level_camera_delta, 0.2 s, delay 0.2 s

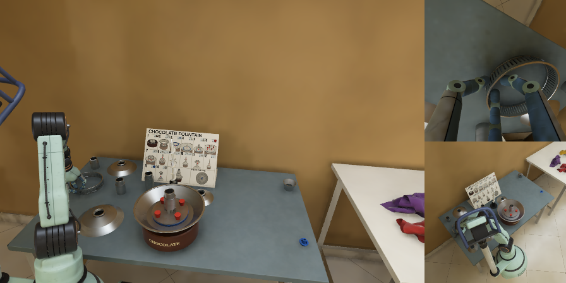R -670 878 1088, 6 98 20, 24 -21 95, 21, tips 0 -19 146, 16 9 147, -16 9 147. Base. Camera 913, 2 47 88, 100 -4 0

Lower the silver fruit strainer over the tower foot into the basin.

R500506500500500500485t500507500i493496500m507496500 B500500500
